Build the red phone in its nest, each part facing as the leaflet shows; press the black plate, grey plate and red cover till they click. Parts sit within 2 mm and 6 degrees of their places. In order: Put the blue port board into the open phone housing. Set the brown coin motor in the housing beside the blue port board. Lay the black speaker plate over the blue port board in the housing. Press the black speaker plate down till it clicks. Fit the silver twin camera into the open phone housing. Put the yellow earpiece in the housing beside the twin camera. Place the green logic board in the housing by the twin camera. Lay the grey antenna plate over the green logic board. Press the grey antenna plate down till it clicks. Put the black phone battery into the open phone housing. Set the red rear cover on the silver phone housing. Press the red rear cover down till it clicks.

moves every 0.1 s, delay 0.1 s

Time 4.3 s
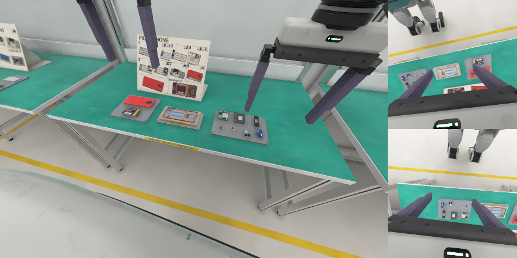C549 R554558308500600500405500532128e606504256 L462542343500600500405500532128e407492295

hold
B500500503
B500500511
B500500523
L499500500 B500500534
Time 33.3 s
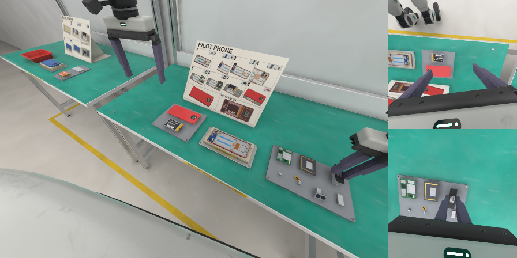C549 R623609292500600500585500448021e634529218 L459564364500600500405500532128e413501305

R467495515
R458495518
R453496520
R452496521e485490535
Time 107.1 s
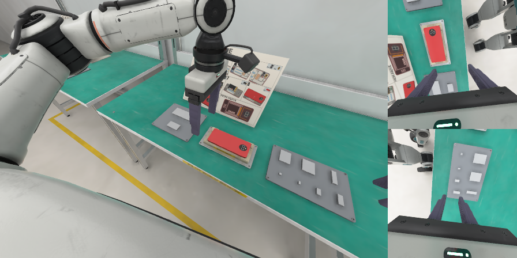C549 R613586270500600500552500585039e635531199 L512579323500600500448500415100e438525321

hold
hold
hold
hold
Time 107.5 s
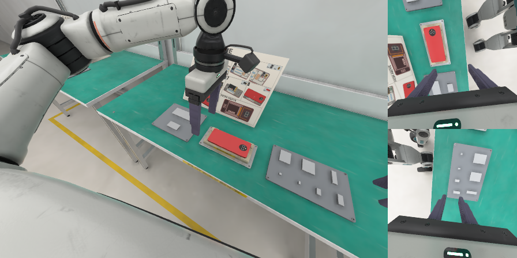C549 R613586270500600500552500585039e635531199 L512579323500600500448500415100e438525321

hold
hold
hold
hold
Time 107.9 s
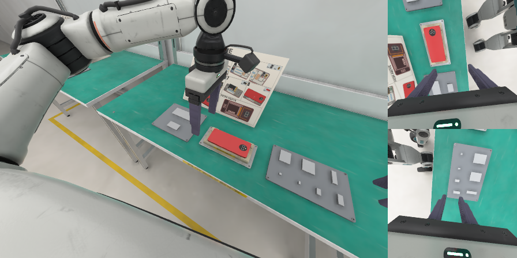C549 R613586270500600500552500585039e635531199 L512579323500600500448500415100e438525321

done
